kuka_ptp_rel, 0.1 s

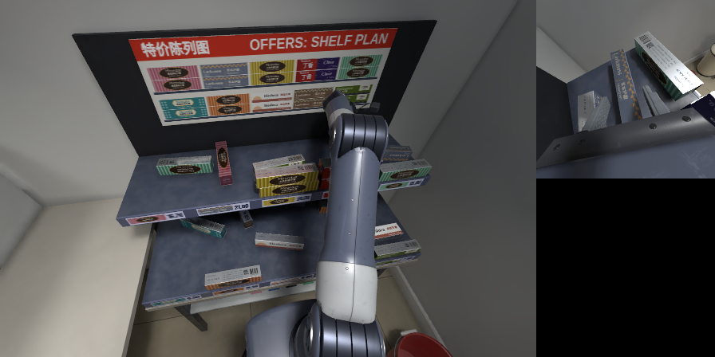R joints 18 58 42 -51 80 -86, 608 -360 354, -19 -74 -64, -97 24 1, 61. Torso joints 579. Base. Head -10 46. Camera 21 140 840, 69 -12 -72, -17 -99 0

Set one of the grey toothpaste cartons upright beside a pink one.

PTP_REL {A1 0.82, A2 0.80, A3 0.73, A4 -0.37, A5 -1.69, A6 0.60}
